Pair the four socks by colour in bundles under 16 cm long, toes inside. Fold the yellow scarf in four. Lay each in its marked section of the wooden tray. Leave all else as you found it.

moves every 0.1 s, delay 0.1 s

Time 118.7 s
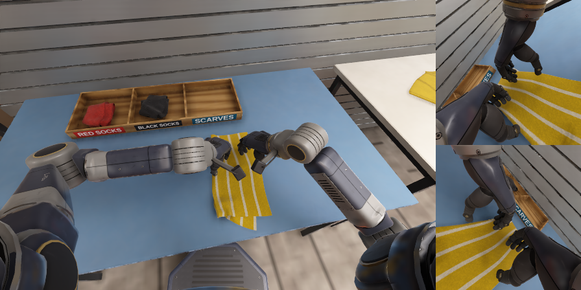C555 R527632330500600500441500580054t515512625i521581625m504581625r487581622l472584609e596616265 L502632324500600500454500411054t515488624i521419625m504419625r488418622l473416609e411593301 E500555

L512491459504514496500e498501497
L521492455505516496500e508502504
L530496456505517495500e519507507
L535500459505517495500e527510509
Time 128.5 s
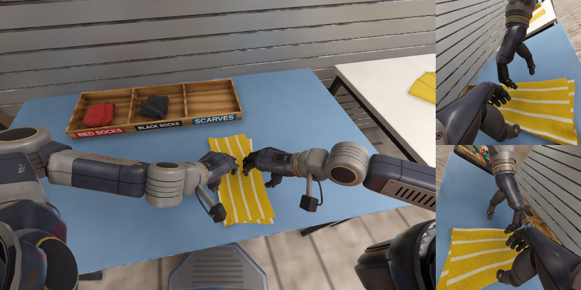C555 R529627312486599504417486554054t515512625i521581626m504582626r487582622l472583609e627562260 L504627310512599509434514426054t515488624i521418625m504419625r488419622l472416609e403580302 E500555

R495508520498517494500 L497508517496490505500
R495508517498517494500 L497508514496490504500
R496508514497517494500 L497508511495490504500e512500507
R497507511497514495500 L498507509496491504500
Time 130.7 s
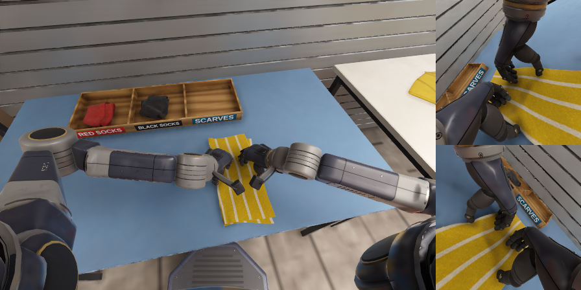C555 R527641324500600500443500582054t515512624i521581625m504581625r487582622l472583609e616585275 L503641321501600500453501412053t515488624i521419625m504420625r488419622l472416609e412585306 E500555

Lt500495500i500505500
Ri500495500m500495500r500495500l500494500 Lt500495500i500505500m500505500r500505500l500504500
Rt501505500i500495500m500495500r500495500l500494500 Lt500496500i500506500m500505500r500505500l500504500
Ri500495500m500495500r500494500l500494500 Lt500496500m500505500r500505500l500504500
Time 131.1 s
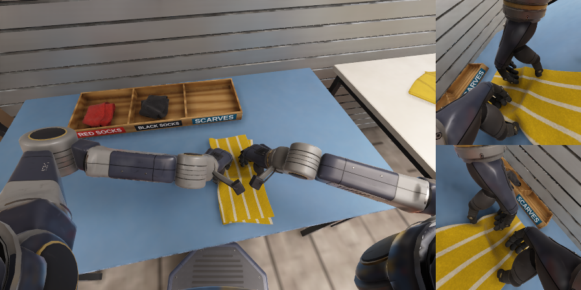C555 R527641324500600500443500582048t514514624i521577626m504577625r487576622l472576609e616585275 L503641321501600501452501412044t515482624i521423626m504423625r488424622l472421609e412585306 E500555

Rt501505500i500494500m500495500r500494500l500495500 Lt500496500i500506500m500505500r500505500l500504500
Rt501505500i500494500m500495500r500494500l500495500 L498503498t500496500i500507500m500505500r500505500l500504500
Rt501505500i500493500m500495500r500494500l500495500 Lt500496500m500505500r500505500l500504500
R501503499500500499500t500506500i499493499m500495500r500494500l501495500 Lt500496500i499502499m500505500r500505500l500504500
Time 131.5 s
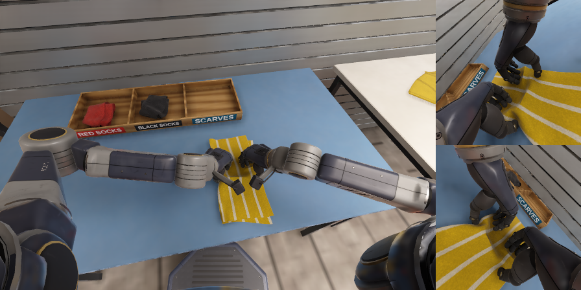C555 R527641324499600500443500582041t515517624i522574626m504571625r487569622l472569609e616585275 L503641321501600501452501412036t515478624i522425626m504429625r488430622l472426609e412585306 E500555

Rt500506500i499492499m500495500r500494500l501495500 Lt500496500i499502499m500505500r500505500l500505500
Rt500506500i499492499m500495500r500494500l500495500 Lt500495500m500505500r500505500l500505500
Rt500506500m500495500r500494500l500495500 Lt500495500i500501500m500505500r500505500l500505500
Rt500507500i500495500m500495500r500494500l500495500 Lt500495500m500505500r500505500l500506500
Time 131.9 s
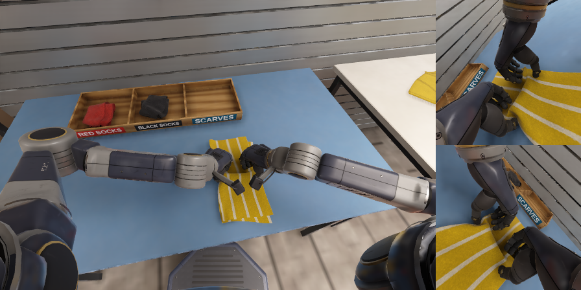C555 R527641324500600500443500582030t515521625i521567625m504565625r487561622l472563609e616585276 L503641321501600500452501412029t515474625i521427625m504433625r488436622l472432610e411585306 E500555

Rt500507500i500495500m500495500r500494500l500495500 Lt500495500m500505500r500505500l500506500
Rt500507500i500494500m500495500r500494500l500495500 Lt500495500m500505500r500505500l500506500
Rt501508500i500493500m500495500r500494499l500495500 Lt500494500m499500500r500505500l501506500
Rt501508500i500493500m500495500r500494499l500495500 Lt500494500m500499500r500505500l501506500
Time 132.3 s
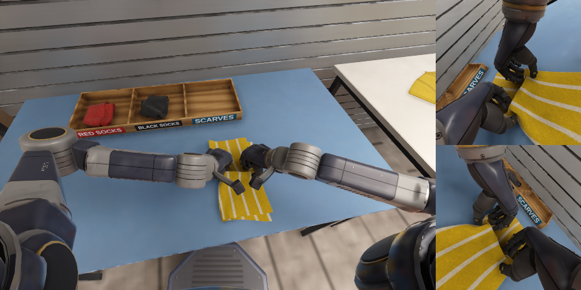C555 R527641324500600500443500582020t514527625i522564626m504559625r487554622l472557609e616585276 L503641321501600500452501412022t515470625i521427625m504437626r488442622l472439610e412585306 E500555

Rt501508499m500495500r500494500l500495500 Lt500493499r500505500l500506500
Rt500507500i499498499m500495500l500495500 Lt500493499r500506500l500506500
Rt500507500m500495500l500496500 Lt500492499r500506500l500506500
Rt500506500m500494500 Lr500506499l500506500
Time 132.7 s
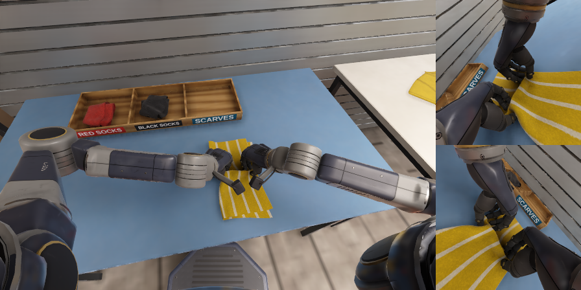C555 R527641324499600500443500582008t515535625i522561626m504554626r487548622l472551609e616585275 L503641321501600500452500412017t515463625i522427625m504436625r488448622l472446610e412585306 E500555

Rt500507499m500494499 Lt500496500
Rt500507499m500498499 L499503499500500500500t500495500
Rt501514495i500493498m500496497r500502500l501502500 Lt499495500
Rt502527489i499486495m500492496 Lt500494500
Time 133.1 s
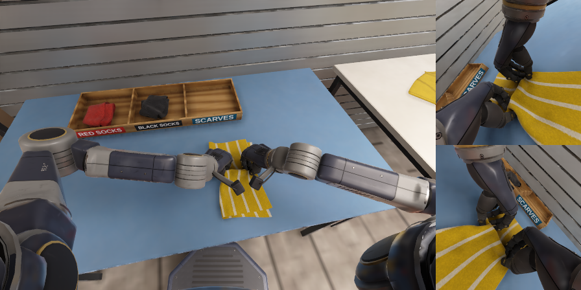C555 R527641324500600500443500582003t515538625i521560626m504552626r487547622l472549609e616585276 L503641321501600500452501412013t515460625i521427625m504436625r487452622l472451610e411585306 E500555

Rt504537480i499481492m501488494l500501500 L499503500t500494499
Rt504536481 Lt501489495i499506499m500503499r500485500l500489500
Lt502475489i499515497m500509497r500487500l500486500
Lt504467482i499521494m500512496
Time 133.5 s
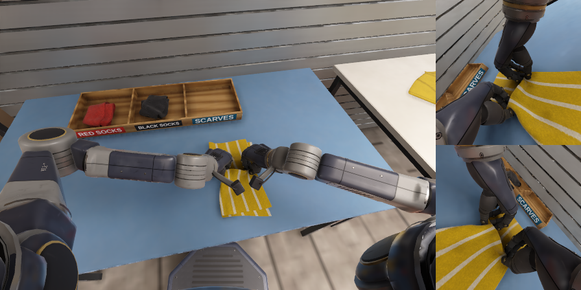C555 R527641324500600500443500582000t516540625i520557625m506553626r487549622l472551609e616585276 L503641321501600500452501412004t516452623i521429625m504437625r487446621l472447610e411585306 E500555

Lt503472485
hold
hold
R501500499 L499499500
R501495499e501493503 L499493500
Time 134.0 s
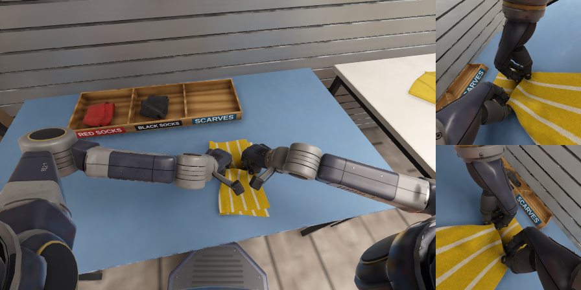C555 R527641324500600500443500582000t516540625i520557625m506553626r487549622l472551609e616585276 L503641321501600501452501412000t516446622i521431625m504437625r487439622l472437610e411585306 E500555

R500486499e502489505 L499485499
R499478499e502487506 L499478498
R499478498e503488505 L499479498
R500483499e502490504 L499484499
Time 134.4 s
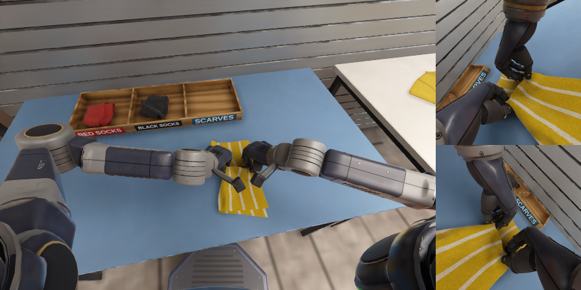C555 R527635324500600500443500582000t516541625i520557625m506553627r487549622l472551609e617581277 L503635320501600500452500412000t517444621i521431625m504438625r487439622l472437610e411582306 E500555

R500491499e501494503 L500491500
hold
L499499499
hold
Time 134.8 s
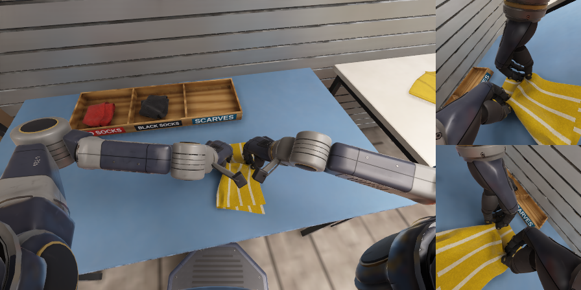C555 R527631324500600500443500582000t516541625i520557625m506553627r487549622l472551609e617579278 L503630321501600500452500412000t517444621i521431625m504438625r487439622l472437610e412580308 E500555

hold
hold
R500487499502500500500 L500489499502500501500
R499474499505500501500 L499475498504500501500
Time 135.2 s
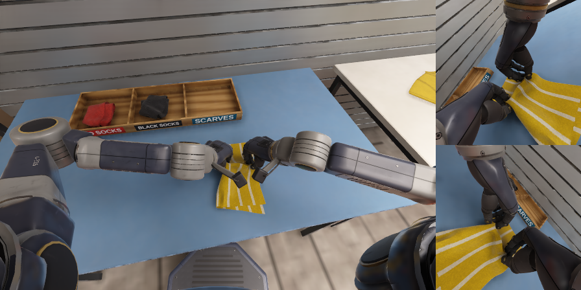C555 R527630324500600500443500582000t516541625i520557625m506553627r487549622l472551609e617579278 L503630320500600500452500412000t517444621i521431625m504438625r487439622l472437610e411580308 E500555

R496464498506500501500 L497464497506500501500e503478508
R493457496506501501500 L494458497506500502500
R489456496506501501500e497481516 L491456497506500502500
R487459496506500501500e495481518 L489459496506500501500
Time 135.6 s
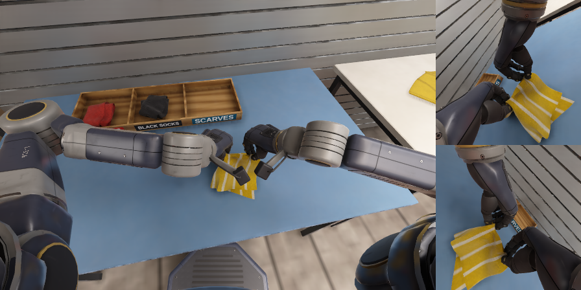C555 R525613323498600509444492582000t516541624i520557625m506553627r487549622l472551609e618573280 L501613320498600509452507413000t517444621i521431625m504438625r487439622l472437610e413572311 E500555

R487466496506500501500e494485517 L488467496506500501500
R488476498505500501500e491488516 L489477499505500502500
R489489510504500501500e491495514 L490489510504500501500
R489499523503500501500e489501514 L489499522503500500500
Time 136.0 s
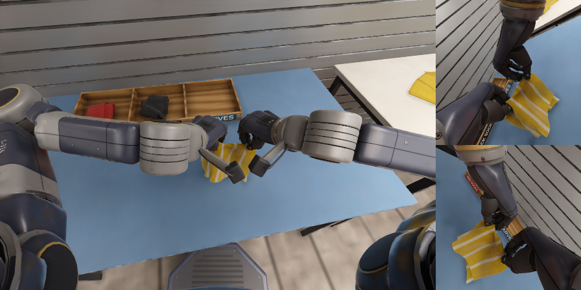C555 R520601323497598517444484581000t516541624i520557625m506554627r487549622l472551609e615566287 L497601320496598517452513413000t517444621i521431625m504438625r487439622l472437610e411563311 E500555

R487505534503500500500e489505516 L487505534503500501500
R486507541504500500500e486506517 L486507541504500501500
R487507544505500501500e485508515 L486507544505500500500
R488507545506500501500e486507514 L488507544505500500500
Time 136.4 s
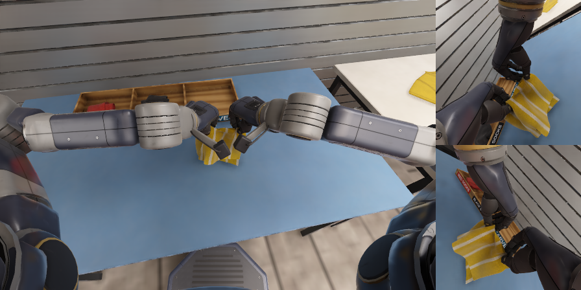C555 R514603340496597522444480581000t516541624i520557625m506554627r487549622l472551609e610567294 L491603336495597522452517414000t517444621i521431625m504438625r487439622l472437610e403564305 E500555

R490507545506499501500 L490508544505500500500
R492507545505499501500 L491508545506499500500e496507496
R493508546505500501500 L492508545506499501500e500503500
R493509546506500501500 L492508545505500501500
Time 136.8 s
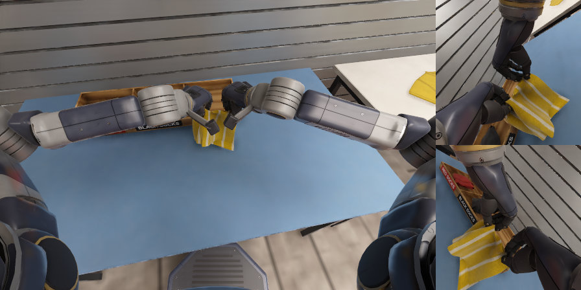C555 R510606360495596529444474578000t516541624i520557625m506554627r487549622l472551609e603570300 L486606357495595529452523415000t517444621i521431625m504439625r487439622l472437610e399567302 E500555

R493510545506500501500 L493509545505500500500
R493510545506500501500e482506512 L493511544506500500500e507508505
R494512544506500501500e480505513 L494513543506500500500e509507506
R494515544506500501500e478509512 L494515543505500500500
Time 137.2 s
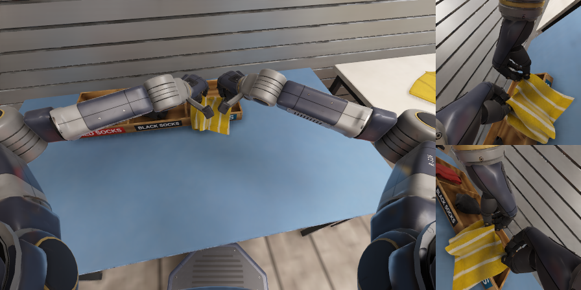C555 R506610381494593536444467576000t517541624i520557625m506554627r487549622l472551609e596573305 L483611377494593536452529417000t517444621i521431625m504439625r487439622l472437610e401569303 E500555

R494519543505500501500e476512511 L494519542505500501500
R494522541505500501500e474511511 L494522540506500501500
R495525539506500500500e473511510 L495524539506500500500
R495526538505500500500 L495525537505500500500
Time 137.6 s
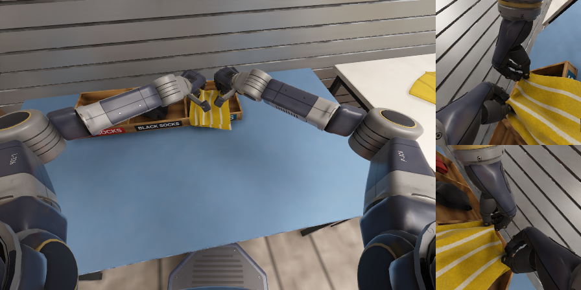C555 R503620400493590542444461574000t517541624i520557625m506554627r487549622l472551609e586577310 L480620396492590543451534420000t517444621i521431625m504439625r487439622l472437610e406574306 E500555

R495526535504500501500 L496525533
R496524530 L496523530
R497521524501500500500 L497519525
R497515521 L499516520
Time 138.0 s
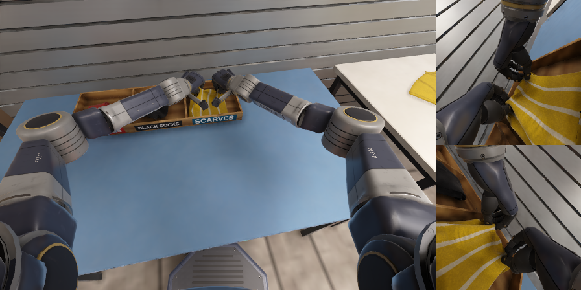C555 R501631415492589546444458572000t517541624i520557625m507554627r487549622l472551609e572579315 L477631411492589546451536421000t517444621i521431625m504439625r487439622l472437610e415578309 E500555

R498510516 L499511514
R499505510e478498504 L499507510
R500502504501500500500e488500501 L500503504501500500500
hold
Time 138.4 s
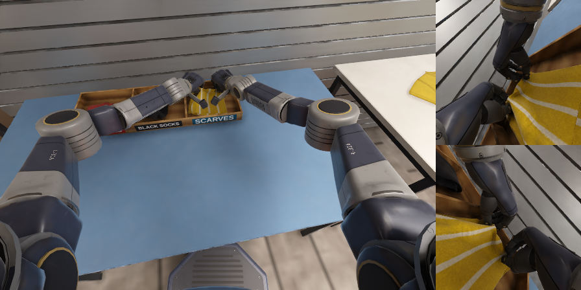C555 R500635422493588546444458572000t517541624i520557625m507554627r487549622l472551609e561576318 L477636417492589546451537421000t517444621i521431625m504439625r487439622l472437610e422579312 E500555

L501499498
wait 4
L501499498
hold
hold
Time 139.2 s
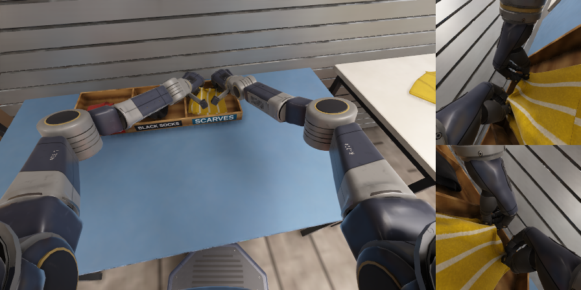C555 R500635422493588546444458571000t517541624i520557625m507554627r487549622l472551609e560576318 L477635418492588546451537421000t517444621i521431625m504439625r487439622l472437610e422579312 E500555

hold
Rt502529485i500486494m498489494r500502500l500502500 Lt502483490i499516496m501507497r500499500
Rt500511494i500496498m498499497r500508500l499507501 Lt500502498i499510498m500501498r500497500l500497500
Rt499491499i501507500m498510498r500519501l499514501 Lt499522503i500503500m500495500r500494500l500494500
Rt499485500i500509500m500510498r500514500l500516500 Lt498528503i500501500m500493500r500494500l500493499
Rt498482501i500511501m500513499r501508499 Lt498530503i500498501m500492502
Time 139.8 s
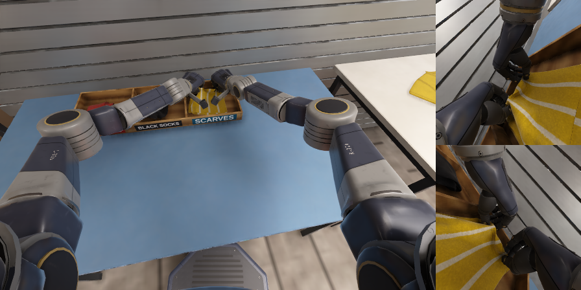C555 R500635422493588546444458571001t516541623i521559624m504556625r487557622l471557610e560576318 L477635418492588546451537421000t517449621i521434625m504439624r487437622l472435610e422579312 E500555

Rt499489501i500506501m500507500r500504499 Lt499516501m500496501
Rt500496501i500502501l501503500 Lt500505500m500499500
Ri500499500m500500501
R501491495 L500494497t500498500
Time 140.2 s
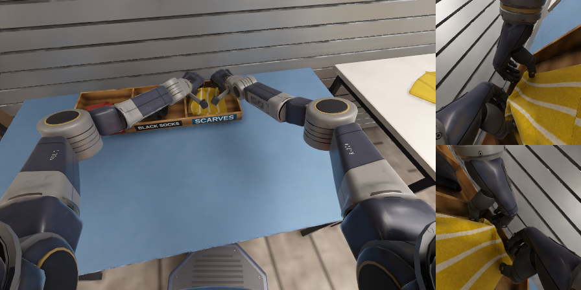C555 R500635422493588546444458571028t515525624i521568626m504568625r488567621l472569609e560576318 L477635418492588546451537421029t515476624i521432626m504432625r487432622l472430609e422579312 E500555

R502481493t500501500 L500485494e495491501
R504474488e518476502 L499476490e489487499
R507470482e527479499 L498473486e485486497
R509469477t500496500i500504500m500504500r500504500l500504500e533485495 L497471483t500505500i500496500m500495500r500495500l501496500e483486496
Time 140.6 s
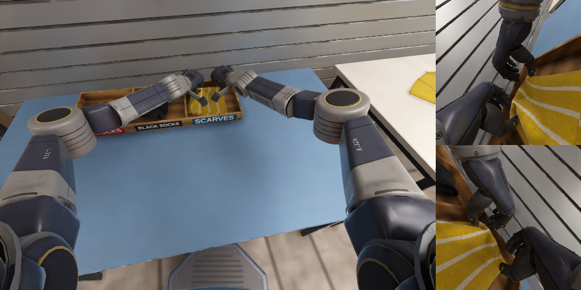C555 R501629420493588547444458571026t515526625i521567625m504567626r487568622l473570610e565570318 L477630415492588546451537421027t515474624i521432626m504432625r487432622l472430609e419576311 E500555

R513471469499500500500t500489500i500511500m500511500r500511500l500511500e538489490 L496472474499500500500t500511500i500489500m500489500r500489500l501489500e478485493
R516475461497500500500 L494473465497500499500i500490500
R518483455495499499500 L492480459495500499500l500494500
R520491453493499499500 L491487456493501499500l500498500
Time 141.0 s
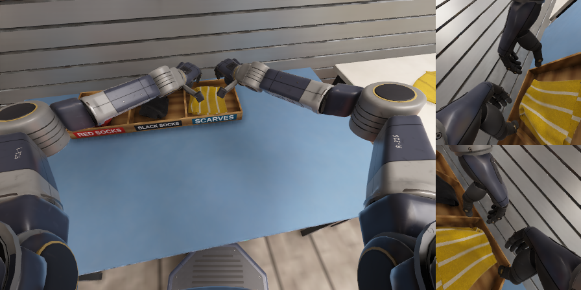C555 R507616408493589545445459572043t515518625i521576625m504576626r487577622l473579610e582564314 L474617405493589545451536420044t515482624i521424626m504424625r487423622l473421609e408570307 E500555

R520496453491499499500e531482482 L491494455492501499500e477487484
R520499452491499498500 L492497455491501499500
R521500452491499498500e526480480 L492498455491501499500e490494490
R521500452491498498500e524479479 L491498454491501499500e479490480
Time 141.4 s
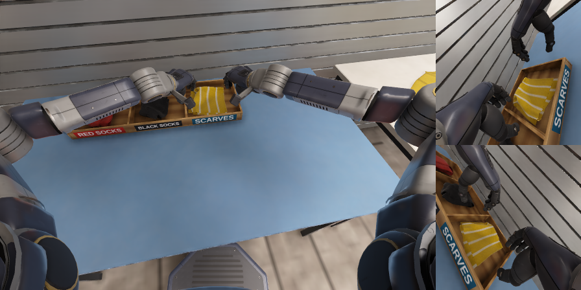C555 R516613388494593536443468575048t515515625i521578625m504578626r487579622l473580610e598558306 L471614386495593535451528418048t515485624i521422626m504421625r487421622l473419609e397565300 E500555

R520499453490498498500e522480478 L490498454491502499500e482487480
R520499453490499499500e521480477 L490498454491501499500e481488480
R520500453491499499500e519481475 L492499454491501499500e484491479
R521500453491499498500e518481473 L492499455491501499500e485491478
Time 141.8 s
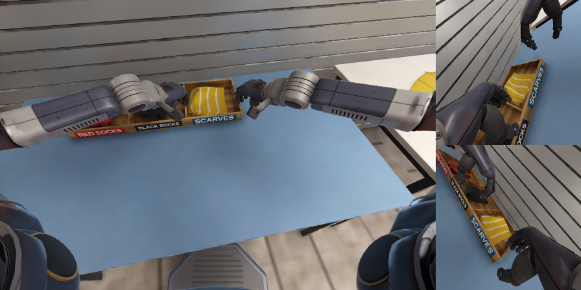C555 R525613367496597523441479578048t515515625i521578625m504578626r487579622l473580610e609550295 L467613365497597523450518415048t515485624i521422626m504421625r487421622l473419609e388561290 E500555

R521500453491499498500e518490471 L491498456492501499500e486490477
R520499454491499498500e519499469 L491498457492501499500e487491477
R518499458491498499500 L493498462491501499500
R515500464491498499500 L494499468491501499500
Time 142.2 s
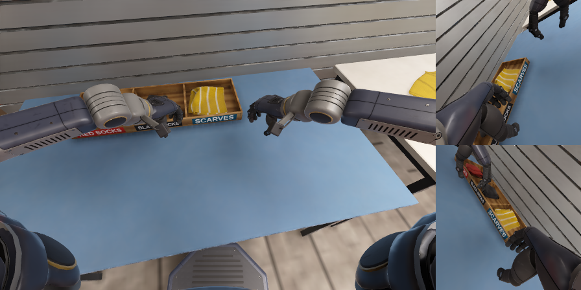C555 R534612347498599511440490579048t515515625i521578625m504578626r487579622l473580610e618545282 L463613346498599511449509414048t515485624i521422626m504421625r487421622l473419609e381557280 E500555

R511500473492499499500e507499483 L495499475493501499500
R508499481495500499500e508509486 L496499482495501499500
R505499489497500499500e504508493 L498499490
hold
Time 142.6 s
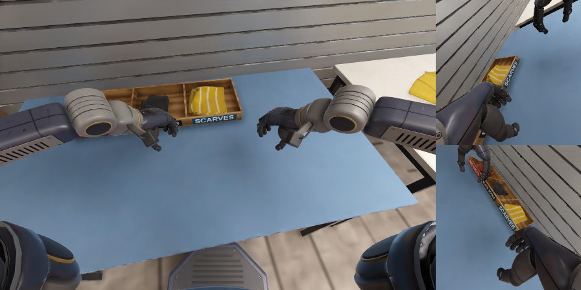C555 R540612334500600501439499579048t515515625i521578625m504578626r487579622l473580610e622546272 L461613334500600501448501415048t515485624i521422626m504421625r487421622l473419609e378555273 E500555

hold
R499500500
hold
hold
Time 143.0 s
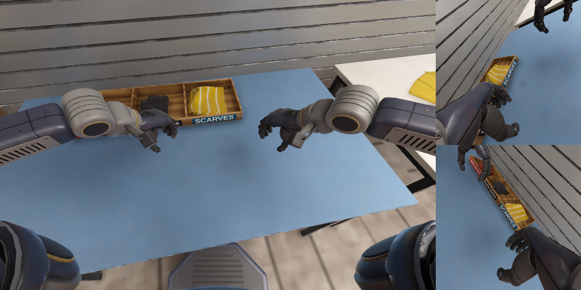C555 R540612333500600500439500579048t515515625i521578625m504578626r487579622l473580610e622546272 L461612333500600500448500415048t515485624i521422626m504421625r487421622l473419609e378555272 E500555

hold
hold
hold
hold
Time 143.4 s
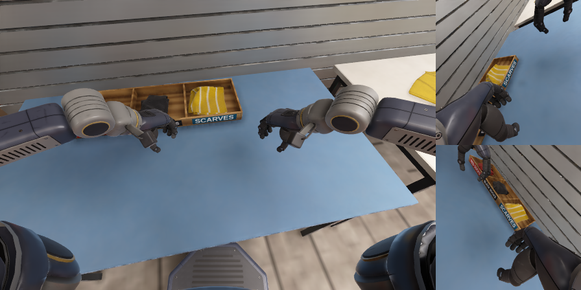C555 R540612333500600500439500579048t515515625i521578625m504578626r487579622l473580610e622546272 L461612333500600500448500415048t515485624i521422626m504421625r487421622l473419609e378555273 E500555

hold
hold
hold
hold
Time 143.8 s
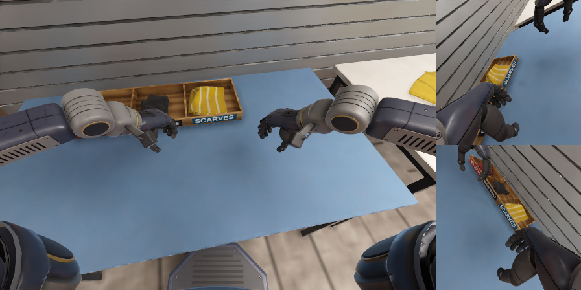C555 R540612333500600500439500579048t515515625i521578625m504578626r487579622l473580610e622546272 L461612333500600500448500415048t515485624i521422626m504421625r487421622l473419609e378555273 E500555

done
